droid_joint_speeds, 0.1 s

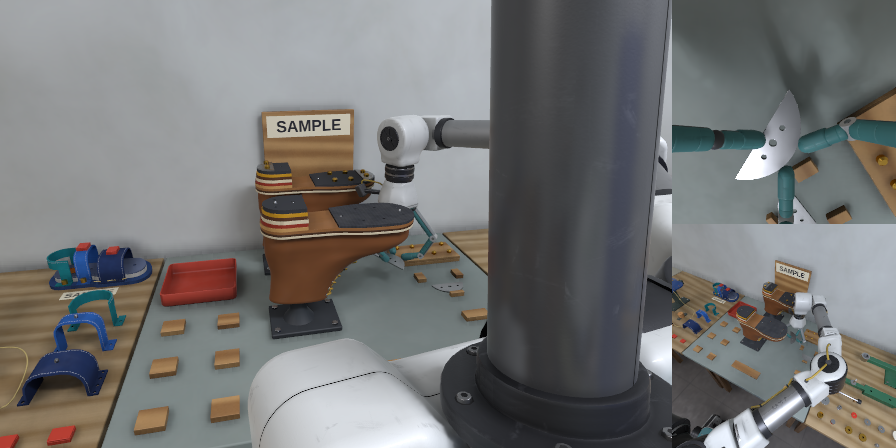R joints 115 43 -111 66 -76 84 -88, 697 -289 34, 0 0 -100, 31 -95 0, 30, tips 0 -25 167, 16 11 166, -16 12 166. Torso joints 211. Base. Camera -55 122 485, 87 -32 -38, -34 -94 0

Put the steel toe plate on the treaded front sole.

[0.25, 0.02, 0.03, -0.03, 0.02, 0.28, 0.34, 0.91, 0.000, 0.000, 0.000, 0.000, 0.000, 0.000, 0.000, 0.000, 0.000, 0.000, 0.000, 0.000, 0.00]
